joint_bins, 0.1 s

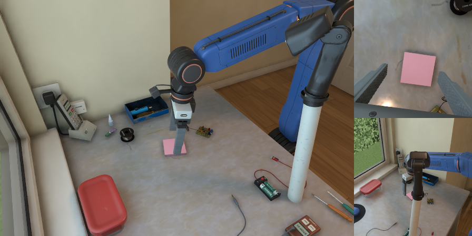R joints -82 -3 109 -2 68 13, 356 444 809, 4 10 -99, 93 -36 1, 104. Camera -206 752 1418, 68 -38 -63, -48 -88 1

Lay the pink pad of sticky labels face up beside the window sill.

129 128 129 128 127 127 207
